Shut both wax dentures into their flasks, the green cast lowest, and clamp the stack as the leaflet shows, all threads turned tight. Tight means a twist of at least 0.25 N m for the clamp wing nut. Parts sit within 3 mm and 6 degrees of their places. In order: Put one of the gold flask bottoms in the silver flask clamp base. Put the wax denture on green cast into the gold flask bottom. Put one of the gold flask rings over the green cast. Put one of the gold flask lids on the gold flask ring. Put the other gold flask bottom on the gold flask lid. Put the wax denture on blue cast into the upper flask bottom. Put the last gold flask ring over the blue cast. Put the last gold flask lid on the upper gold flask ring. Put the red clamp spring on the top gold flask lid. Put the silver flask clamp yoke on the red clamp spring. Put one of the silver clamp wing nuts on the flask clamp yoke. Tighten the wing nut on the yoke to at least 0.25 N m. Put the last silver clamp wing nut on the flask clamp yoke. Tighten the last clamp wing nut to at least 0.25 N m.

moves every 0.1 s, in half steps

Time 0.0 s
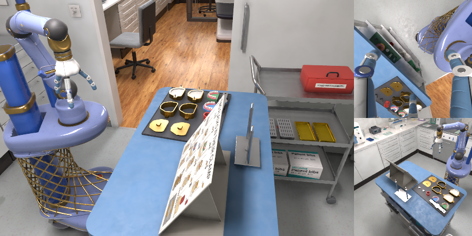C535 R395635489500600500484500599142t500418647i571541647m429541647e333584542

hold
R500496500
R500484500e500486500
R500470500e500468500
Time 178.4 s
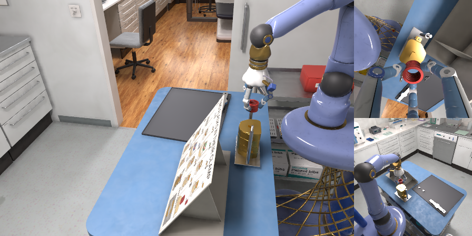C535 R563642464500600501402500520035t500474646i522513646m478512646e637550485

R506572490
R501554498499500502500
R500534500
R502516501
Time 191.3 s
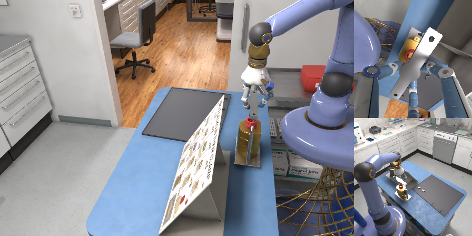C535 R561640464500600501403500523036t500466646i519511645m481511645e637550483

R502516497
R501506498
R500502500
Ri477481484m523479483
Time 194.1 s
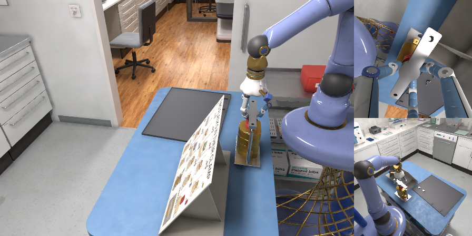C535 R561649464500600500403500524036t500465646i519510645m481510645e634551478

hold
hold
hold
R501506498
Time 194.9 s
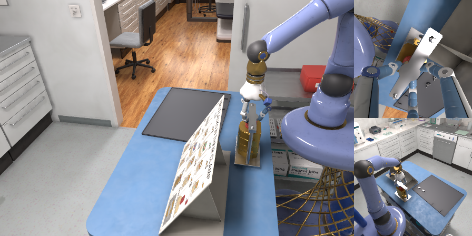C535 R561653464500600500402500522036t500465646i519510645m481510645e633552476

R500506500
hold
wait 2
R502500501t500515495i490491494m512490493
Rt500499500i499500500m501500500
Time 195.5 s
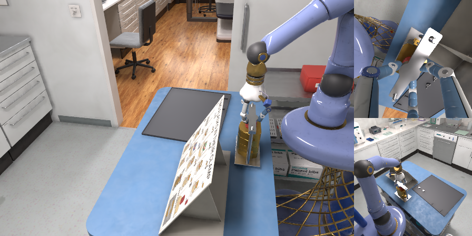C535 R561654464500600500402500522037t500465646i519510645m481510646e632552475

Ri501500500m499500500
Rt500499500i501500500m498500500
Rt500499500i502500500m498500500
Rt500498500i502500500m498500500
Rt500491500i512507500m488507500
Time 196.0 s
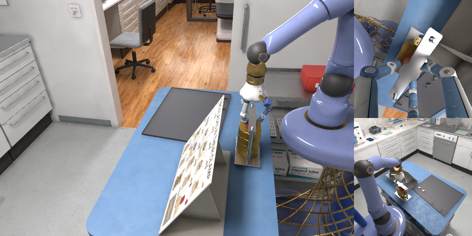C535 R561654464500600500402500521044t500461647i522512646m478512646e632552475

Rt500492500i516509500m484509500
Rt500496500i512507500m487507500
Rt500501500i505503500m495503500
R500494500t500504500
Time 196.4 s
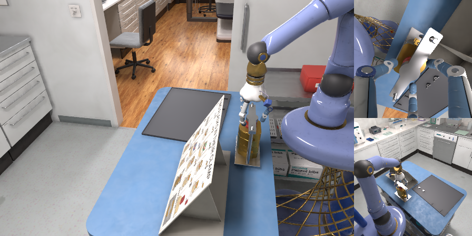C535 R561654464500600500402500521068t500456647i535520646m464520646e633552475

R500486500t500504500
R500472500t500503500
R500454500
R500454500
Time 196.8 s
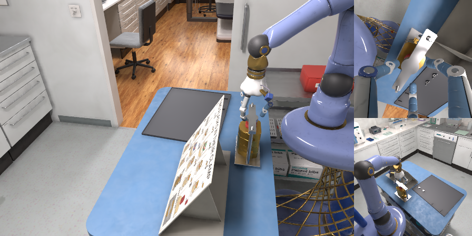C535 R561647464500600500402500521065t500459647i535520646m465520646e634551479

R500470500
R500488500
R500494500
R500496500
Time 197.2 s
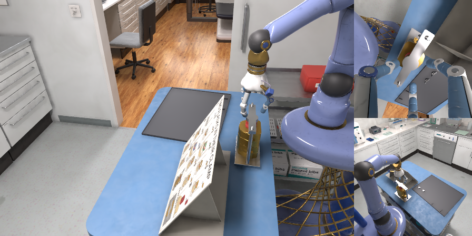C535 R561644464500600500402500521065t500460647i535520646m465520646e636551481

hold
hold
hold
R499486502
R496470507
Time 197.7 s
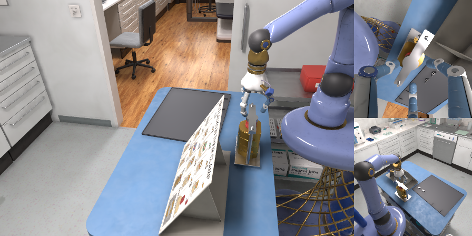C535 R561643464500600500402500521065t500460647i535520646m465520646e636551481

R484456523500494500500
R466454540500486500500t500503500i498499500m502499500
R447470559500468500500t500508500i493496500m507496500
R435488575500450500500t500512500i490495500m510495500
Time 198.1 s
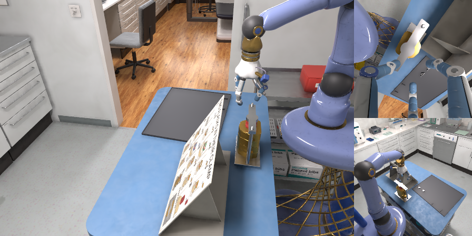C535 R555635471500600500401500510060t500463647i533519646m467519646e634551480

R430500583502438501500t500512500i490495500m510495500
R430504583502432501500t500502500i496498500m504498500
R429506581502428501500t500507497i491495497m509495497
R429510581502428501500t500502500i499499500m501499500
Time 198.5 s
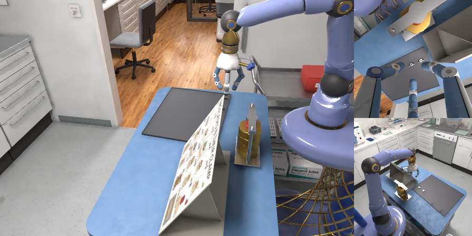C535 R540635489500600500407500464040t500472646i524514646m476514646e619556475

R433524578502436501500t500504501i497498501m503498501
R440542571501448503500t500501500i497498500m503498500e425536508
R449566556501468503500t500513495i483490493m517490493
R464586539t500502500i499499500m501499500
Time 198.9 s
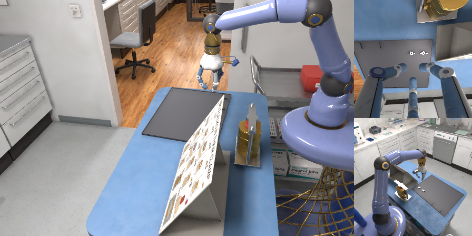C535 R527644503500600499426500432025t500479645i517510645m483510645e603564477

R479600522t500506498i493496497m507496497
R490604508501500503500t500493503i508505504m492505504
R498606499
R501602498e469530490
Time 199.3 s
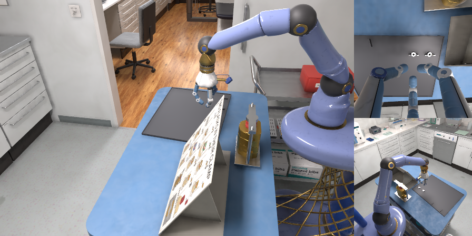C535 R525665506500600500427500432026t500478646i518510646m482510646e594570477

R501584498502500501500
R499566497
R501542498
R500524500
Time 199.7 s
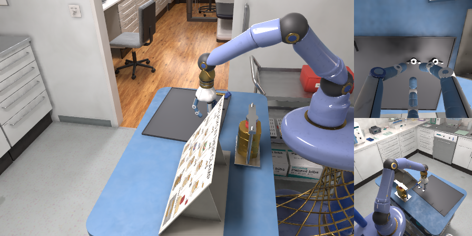C535 R525680506500600500427501432032t500476647i521512647m479512647e589575476

R500510500
R500504500
hold
hold
R501510498500502500500
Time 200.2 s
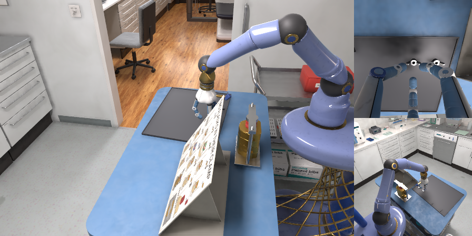C535 R525681506500600500427500432032t500476647i521512647m479512647e588576476

R500522496500504500500
R499534497
R500540500
R500536500
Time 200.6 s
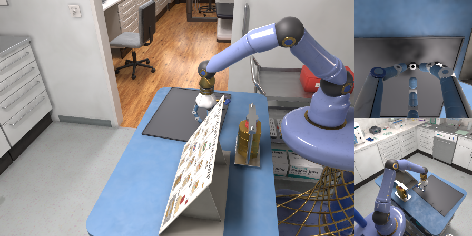C535 R525688506500600500426500433032t500476647i521512647m479512647e586579476

R500526500
R500518500
R500514500
R500508500
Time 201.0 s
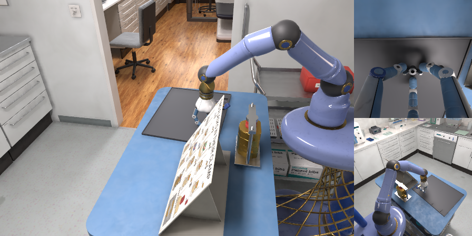C535 R525692506500600500426500433032t500476647i521512647m479512647e584581476

hold
Rt500503500i498499500m503498500
Rt500505500i496497500m505497500
Rt500505500
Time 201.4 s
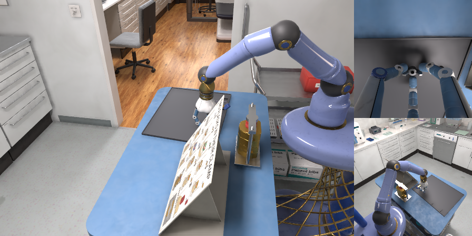C535 R525692506500600500426500433026t500479647i519511647m482510647e584581476

Rt500505500i495497500m505497500
Rt500505500i495497500m505497500
Rt500505500i495497500m505497500
Rt500503500i494497500m505497500
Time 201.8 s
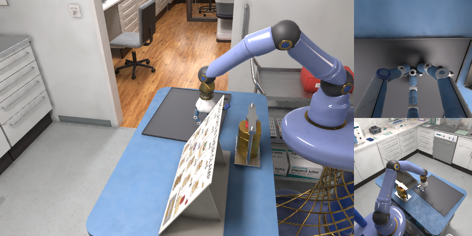C535 R525692505500600500426500433019t500484647i517510648m486508647e584581476

Rt500500499i493496499m501499499
Ri493496499
R501504503i492495498
Ri492496498
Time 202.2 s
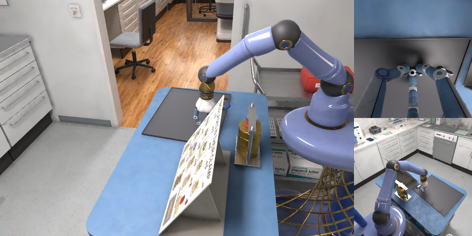C535 R525692505500600500426500433017t500483646i514508648m485508647e584581476

Rt500501500i495497498m503498499
Rt500505498i492496495m508496496
Rt500507497i489494493m512494494
Rt500507497
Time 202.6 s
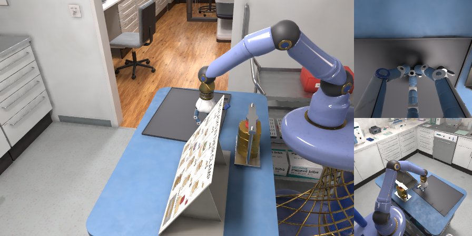C535 R525693506500600500426500433013t500484646i511506646m486508647e584581476

Rt500505498i492496496m509495496
Rt500504498i494497497m507496496
hold
hold
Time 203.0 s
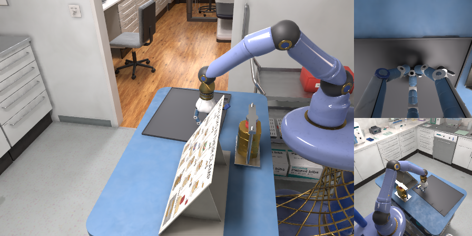C535 R525693506500600500426500433013t500484646i511506646m486507646e584581476

R500492500m507496497
R500482500
R500464500e513486494
R500446500e520478494
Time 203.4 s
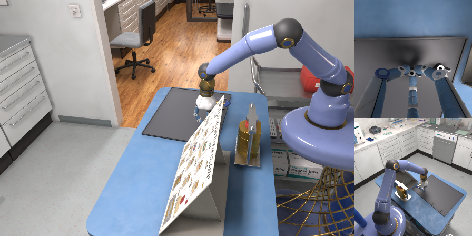C535 R525687506500600500426500433013t500484646i511506646m486507647e585579476

R505424496e534466495
R511410493500496500500t500505498m508495496e544456497
R528404482500480500500e559448499
R544406471498458499500i493497497m509495496e573440503
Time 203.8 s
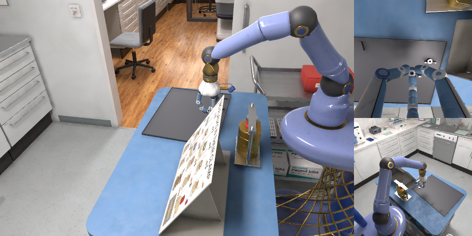C535 R529669503499600500433500426013t500484646i511506646m486507647e595570475

R556412459499434497500t500506497i492496496m510494495
R563420455501416498500t500507497
R564426453501404498500m510494495
R564428453501396498500
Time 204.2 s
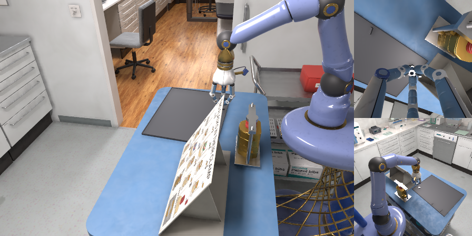C535 R541652494499600500487500401013t500484646i511506646m486507647e613558479

R561432451499392497500
R557436446499390497500
R551444437501390498500
R545454424501392498500
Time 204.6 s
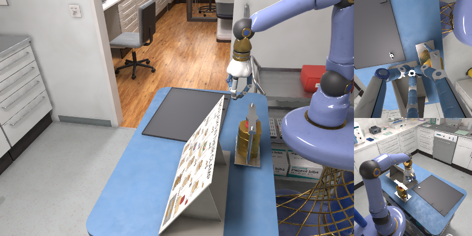C535 R553639482499600500561501421013t500484646i511506646m486507647e630551485

R534464411501392498500
R526472401501394498500
R519482394501402498500
R515492392499412497500
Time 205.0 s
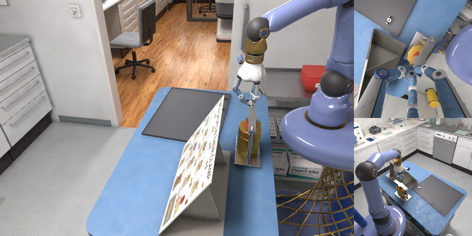C535 R558634461499600501598501482013t500484646i511506646m486507647e634551485

R511506403498436499500
R509518421498458499500
R504524451498478499500
R502526478
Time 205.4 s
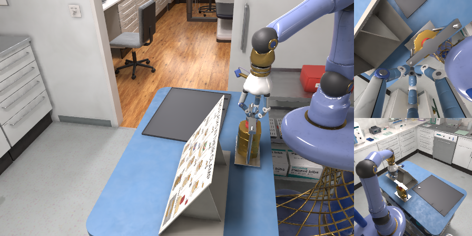C535 R559638447500600500600500510013t500484646i511506646m486507647e631552480

R501518494
R501508498
R500502500
hold
hold
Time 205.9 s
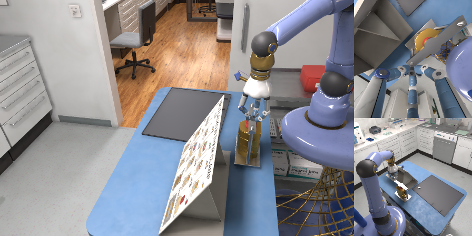C535 R560640446500600500600500509013t500484646i511506646m486507647e630552479

hold
R501510498
R499520497
R499524497
R500520500e499502490
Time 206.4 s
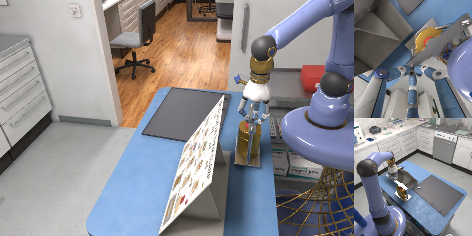C535 R559643446500600500600500509013t500484646i511506646m486507647e629552479

R500516500
R500512500
R499510502
R502508501
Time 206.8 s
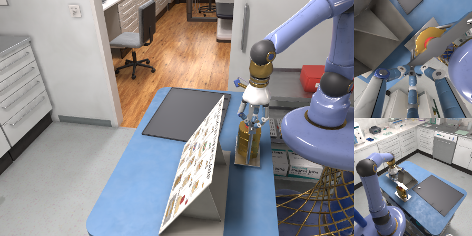C535 R559646446500600500600500509013t500484646i511506646m486507647e629553477

R500504500
R500500500
hold
hold
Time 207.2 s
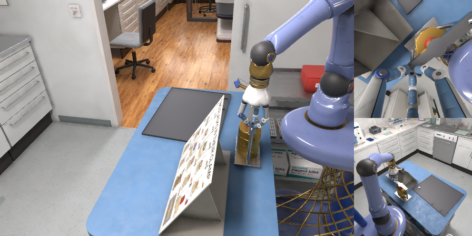C535 R560647446500600500600500509013t500484646i511506646m486507647e628553477

R500504500
R500510500502504501500
R500510500500528500500
R502504501499556502500i493496496m511494494
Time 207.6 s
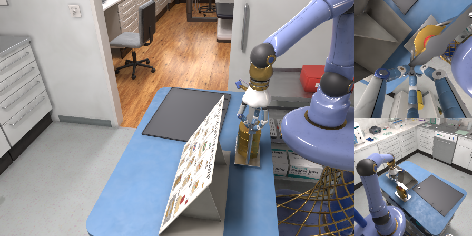C535 R560648446500600500600500496013t500484646i511506646m487508647e628553477

R503500502499584502500
R504502500500602500500
R504502500500612500500
R504500500500614500500
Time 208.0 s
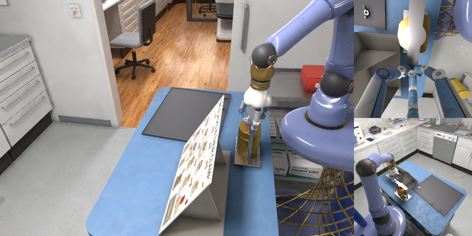C535 R560648445499600500572501430013t500484646i511505646m486508646e629553476

R506500499498614499500i493498497m510493494
R504502498498614499500e505502489
R504502498500614500500
R504500498500614500500
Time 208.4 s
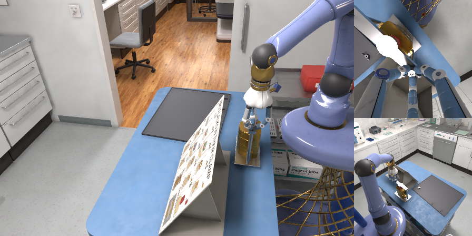C535 R560648445499600500498500400013t500484646i510505646m486508646e630553475

R504500498498614499500
R504500498498614499500
R502502497498614499500
R502502497500614500500e503502483
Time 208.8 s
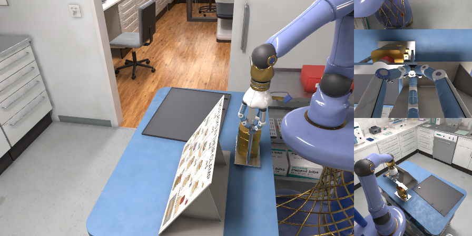C535 R560649444499600500426499433013t500485646i510506646m486509647e630553474

R501500498500612500500i495497498m511491494
R499500497498610499500
R501500498498592499500
R501502498500566500500t500504498i496498498m508493496
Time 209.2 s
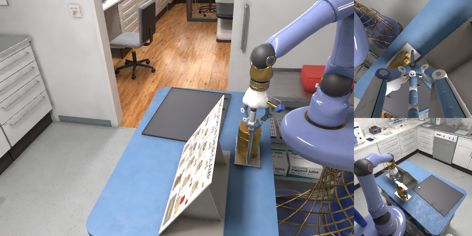C535 R559648444499600500400499498013t500485645i511506647m486509647e630554471

R502502497500536500500t500501499i498499499m503497499
Rt500499500i500501500m499500500
Rt500499500i501501500m499500500
Rt500498500i502501500m499500499
